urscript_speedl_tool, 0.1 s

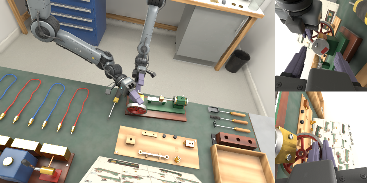R 94 645 430, 65 17 -74, 10 -98 -15, 10. L 101 697 561, -6 0 -100, -9 100 0, 64. Base. Camera 768, 10 79 60, 99 -13 0

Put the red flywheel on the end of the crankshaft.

speedl(in_tool([0.040, -0.020, -0.006, -0.11, 0.03, -0.44]), a=5) # right
rq_move(255) # right
speedl(in_tool([0.000, 0.000, 0.000, 0.00, 0.00, 0.00]), a=5) # left
rq_move(82) # left
set_base([0.000, 0.000, 0.00])
